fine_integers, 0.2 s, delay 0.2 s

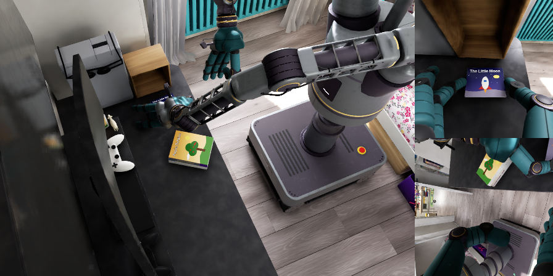R 529 -144 196, 19 70 -69, 16 -72 -68, 102, tips 0 34 167, 37 164 206, 0 164 206, -37 164 206. L 794 -246 38, 6 -68 -73, -100 -6 -3, 104, tips 0 71 232, 37 -131 230, 0 -61 234, -37 -138 226. Camera 1003 683 1602, -18 -41 -90, -92 39 2
52856,-14434,19606,-23532,-1026,-3086,10191,0,3350,16711,3685,16412,20598,0,16371,20585,-3685,16358,20650,79369,-24586,3764,18352,-17573,7567,10389,0,7121,23178,3685,-13106,22964,0,-6099,23446,-3685,-13807,22613

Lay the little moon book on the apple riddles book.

52803,-14378,19640,-23540,-1010,-3099,10206,0,3357,16682,3685,16422,20586,0,16429,20521,-3685,16341,20651,79180,-22085,9333,18393,-17384,7482,8850,0,5672,23079,3685,-12555,23175,0,-3894,23146,-3685,-13285,22939
